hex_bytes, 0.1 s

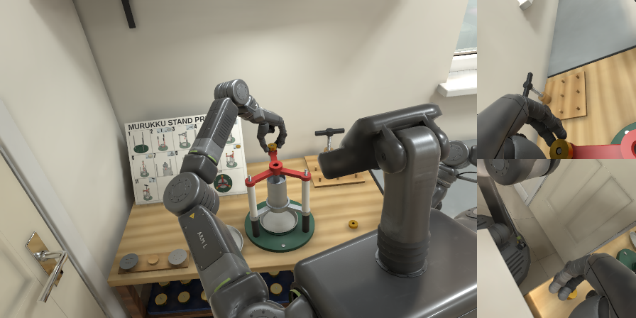R 426 737 631, 0 100 -1, -85 -1 -52, 44, tips 15 17 124, 23 76 125, 6 76 125, -10 40 66, -21 39 59. L 40 546 827, -1 100 0, -88 -1 -48, 26, tips 18 -27 124, 24 -67 125, 6 -68 125, -10 -40 60, -21 -39 55. Base. Camera 794, -6 58 82, 99 11 0

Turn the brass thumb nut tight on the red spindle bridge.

8008008008008008008A68008008008008008008008008008008008008008008008008008007FF8045A3B3180180D8018008008008008008008008008007FF800810800800800
